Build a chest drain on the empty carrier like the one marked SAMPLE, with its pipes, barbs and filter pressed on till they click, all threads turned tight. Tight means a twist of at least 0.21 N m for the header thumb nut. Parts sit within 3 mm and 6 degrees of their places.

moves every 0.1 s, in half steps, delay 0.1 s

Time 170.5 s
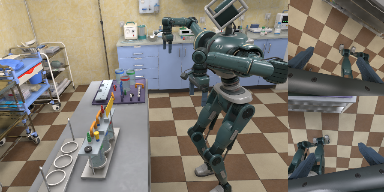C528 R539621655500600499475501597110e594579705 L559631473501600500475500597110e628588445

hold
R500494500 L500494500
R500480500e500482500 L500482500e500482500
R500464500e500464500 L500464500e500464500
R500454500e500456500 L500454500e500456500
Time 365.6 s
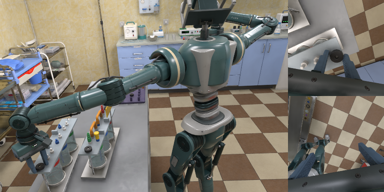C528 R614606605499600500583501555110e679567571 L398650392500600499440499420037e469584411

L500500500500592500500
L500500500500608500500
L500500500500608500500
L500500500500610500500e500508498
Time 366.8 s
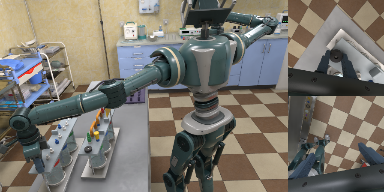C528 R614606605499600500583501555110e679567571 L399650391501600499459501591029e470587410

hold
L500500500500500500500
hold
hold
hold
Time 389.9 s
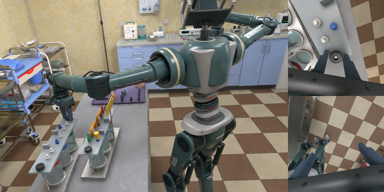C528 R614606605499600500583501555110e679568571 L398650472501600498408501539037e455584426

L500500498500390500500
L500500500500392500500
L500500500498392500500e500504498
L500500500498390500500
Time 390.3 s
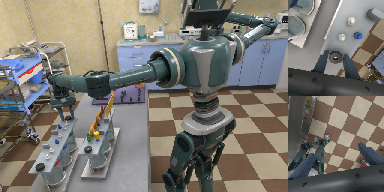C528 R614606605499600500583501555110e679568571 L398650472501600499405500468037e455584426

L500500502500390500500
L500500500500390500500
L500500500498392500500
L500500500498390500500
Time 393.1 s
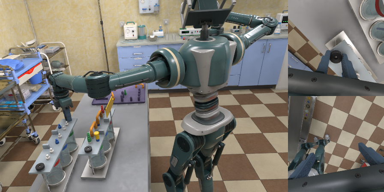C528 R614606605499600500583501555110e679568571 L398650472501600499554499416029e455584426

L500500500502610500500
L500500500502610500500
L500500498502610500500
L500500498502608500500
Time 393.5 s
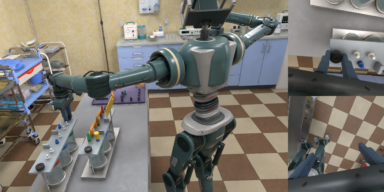C528 R614606605499600500583501555110e679568571 L398650472501600498474499403029e455584426

L500500498502608498500
L500500498502610498500e498508498
L500500498502610498500
L500500498502608500500
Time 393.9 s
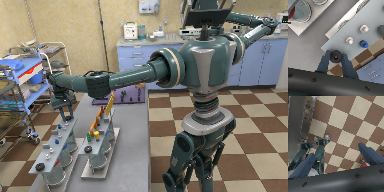C528 R614606605499600500583501555110e679568571 L398650472501600499407500463029e455585426

L500500498502610500500
L500500498500610500500
L500500498500610500500
L500500498500610500500
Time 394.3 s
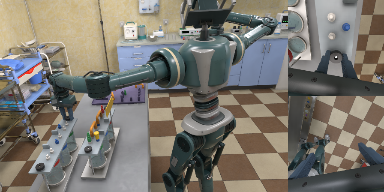C528 R614606605499600500583501555110e679568571 L398650472501600499406501534029e455585426

L500500498500608500500
L500500498500610500500
L500500498502610500500
L500500498502610500500
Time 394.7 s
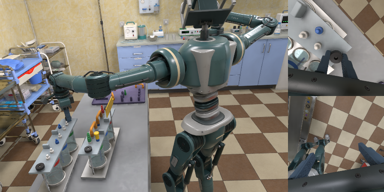C528 R614606605499600500583501555110e679568571 L398650472501600498461502592029e455585426

L500500498502610500500
L500500498502602500500
L500500500502562500500
L500500500500522500500
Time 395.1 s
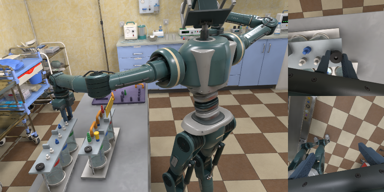C528 R614606605499600500583501555110e679568571 L398651472500600499540501592029e455584426

hold
hold
L500500498500454500510
L500500498500408500508e498508498
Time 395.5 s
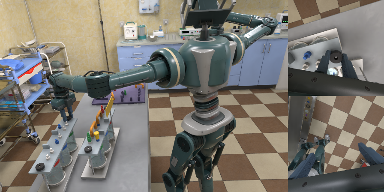C528 R614606605499600500583501555110e679568571 L398651472500600499545501589029e455584426

L500500500500392500500
L500500502500390500500
L500500500500390498500
L500500500500392500500
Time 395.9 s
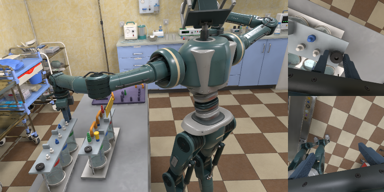C528 R614606605499600500583501555110e679568571 L398651472501600499475501597037e455585426

L500500500498390500500
L500500500498390500500
L500500502500392500500
L500500500500392500500
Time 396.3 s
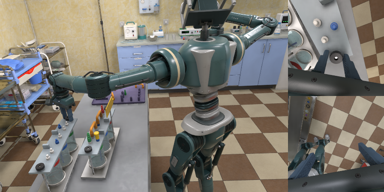C528 R614606605499600500583501555110e679568571 L398651472501600498412502548037e455585426

L500500500500390500500
L500500500500390500500
L500500500498392500500
L500500500498392500500
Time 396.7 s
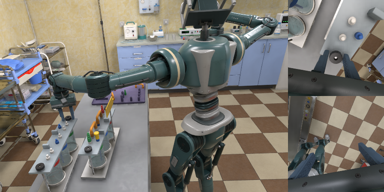C528 R614606605499600500583501555110e679568571 L398651472501600499409500458037e455584426

L500500500500390500500
L500500500500390500500
L500500500498390500500e498508498
L500500500498390500500
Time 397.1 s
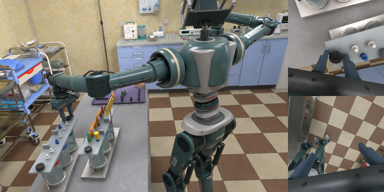C528 R614606605499600500583501555110e679568571 L398651472501600499460500408037e455584426

L500500502500392500500
L500500500500392500500
L500500500498390500500
L500500500498390500500
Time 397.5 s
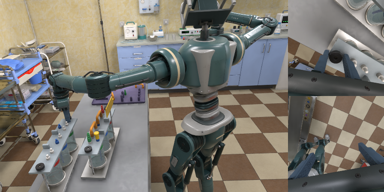C528 R614606605499600500583501555110e679568571 L398650472501600499549499413037e455585426

L500500500500390500500
L500500500500390500500
L500500500500392500500
L500500500500392500500
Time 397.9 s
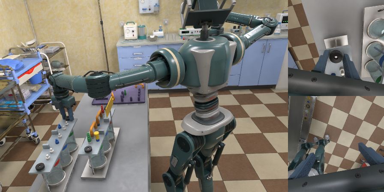C528 R614606605499600500583501555110e679568571 L398651472500600499595499468037e455584426

L500500500498390498500
L500500500498398498500
L500500500500436500500
hold
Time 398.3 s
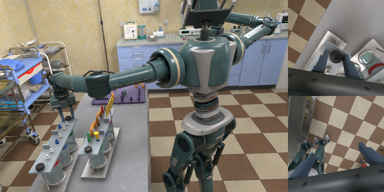C528 R614606605499600500583501555110e679568571 L398651472501600499586500551037e455584426

hold
L500500500500500500500
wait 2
L500500500500546500486
L500500500500592500500e498508498
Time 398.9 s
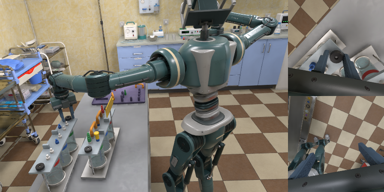C528 R614606605499600500583501555110e679568571 L398650472501600499584500555037e455584426

L500500500500608500500
L500500500502608500500
L500500500502610500500
L500500500500610500493
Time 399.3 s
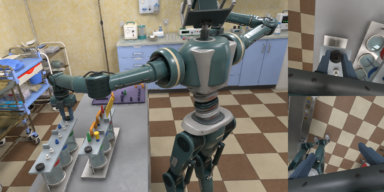C528 R614606605499600500583501555110e679568571 L398650472501600499599499483029e455585426

L500500500500610500504
L500500500502610500500
L500500500502608500500
L500500500502608500500
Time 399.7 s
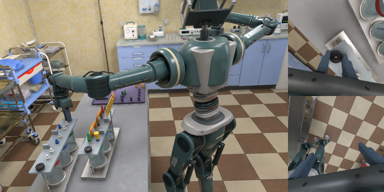C528 R614606605499600500583501555110e679568571 L398651472501600499554498416029e455585426

L500500500502610500500
L500500500502610500500
L500500498502608500500
L500500498502610500500
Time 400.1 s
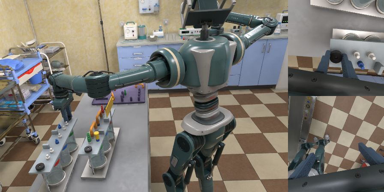C528 R614606605499600500583501555110e679568571 L398651472501600498475499403029e455585426

L500500498502610500500
L500500498502610500500e502504494
L500500498502610498500
L500500498502610498500
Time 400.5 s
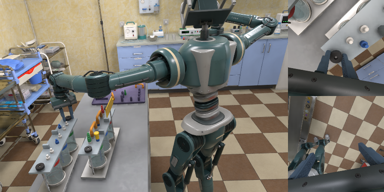C528 R614606605499600500583501555110e679568571 L398651472500600498407500463029e455585426

L500500498502608498500
L500500498502608498500
L500502498502610500500
L500502498500610500500
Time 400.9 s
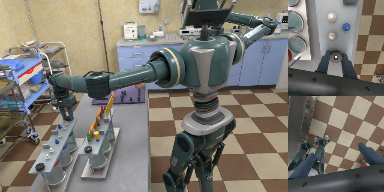C528 R614606605499600500583501555110e679568571 L398651472501600499410501543029e455585426

L500502498500608500500
L500502498500610500500
L500502498500610500500
L500502498500610500500
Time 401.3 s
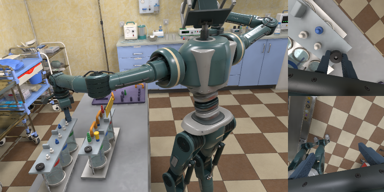C528 R614606605499600500583501555110e679568571 L398651472501600499471501596029e455584426

L500502498502608500500
L500502498502602500500
L500500500500564500500e498508498
hold
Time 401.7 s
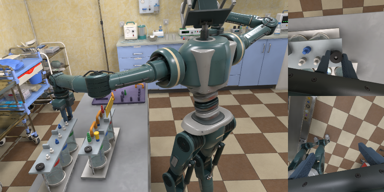C528 R614606605499600500583501555110e679568571 L398651472501600499539501592029e455584426

L500500500500504500500
hold
hold
L500500498500456500510
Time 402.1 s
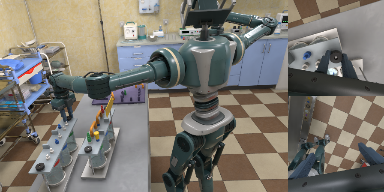C528 R614606605499600500583501555110e679568571 L398651472501600499549501587029e455585426

L500500498500412500508
L500500500500396500500
L500500502500394500500
L500500502500396500500
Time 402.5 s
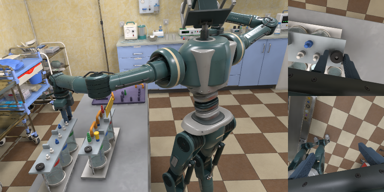C528 R614606605499600500583501555110e679568571 L398651472501600499498501600037e455585426

L500500500500396500500
L500500500498396500500
L500500500498396500500
L500500500500396500500
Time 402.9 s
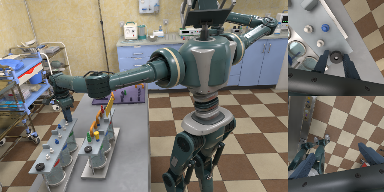C528 R614606605499600500583501555110e679568571 L398651472501600499428501569037e455585426

L500500500500396500500
L500500500500396500500
L500500500500396500500
L500500500500396500500
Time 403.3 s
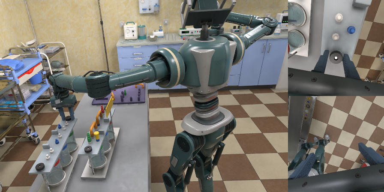C528 R614606605499600500583501555110e679568571 L398651472501600499401501488037e455584426

L500500500500396500500e498508498
L500500500498396500500
L500500502498396500500
L500502500500396500500
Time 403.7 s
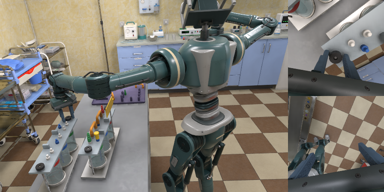C528 R614606605499600500583501555110e679568571 L398651472501600499431500427037e455585426

L500500500500396500500
L500500500500396500500
L500500500498396500500
L500500500498396500500
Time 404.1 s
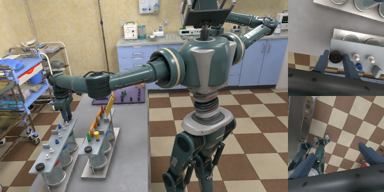C528 R614606605499600500583501555110e679568571 L398651472501600499503499400037e455585426

L500500500500396500500
L500500500500396500500
L500500500500396500500
L500500500500396498500
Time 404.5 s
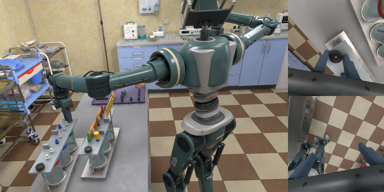C528 R614606605499600500583501555110e679568571 L398651472500600499573499432037e455584426

L500500500500396498500
L500500500498396500500
L500500500498402500500
L500500500500438500500
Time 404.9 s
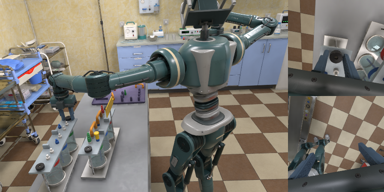C528 R614606605499600500583501555110e679568571 L398651472501600499600499504037e455584426

hold
hold
hold
L500500500500542500486e498508498
